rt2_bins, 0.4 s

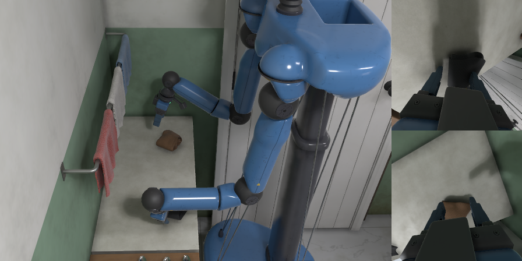R 452 -333 892, 26 -7 -96, -26 -97 0, 60. L 405 145 816, -20 -51 -84, -32 -78 54, 66. Base. Camera 364 1187 2014, -4 -79 -62, -100 4 2

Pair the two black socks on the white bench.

0 128 128 128 128 128 128 92 127 124 123 128 129 129 82 128 128 128
